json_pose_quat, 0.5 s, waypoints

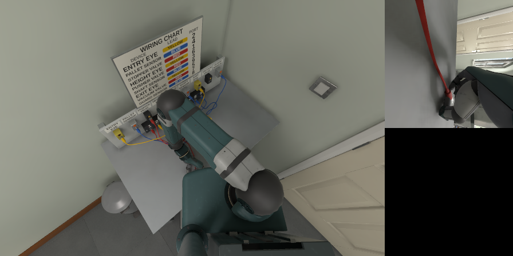R 202 150 0, -63 7 -78, -17 -98 5, 11, tips 16 29 106, 18 66 108, 6 44 74. Camera 4 172 942, 47 -1 -88, -2 -100 0
{"arm": {"position": [0.202, 0.150, 0.000], "rotation": [0.005, -0.939, 0.087, 0.334], "gripper": 0.011, "thumb": [0.016, 0.029, 0.106], "index": [0.018, 0.066, 0.108], "middle": [0.006, 0.044, 0.074]}}

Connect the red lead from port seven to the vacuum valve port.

{"arm": {"rotation": [0.003, -0.939, 0.088, 0.333], "gripper": 0.004, "thumb": [0.018, 0.033, 0.107], "index": [0.019, 0.058, 0.108], "middle": [0.006, 0.043, 0.073]}}
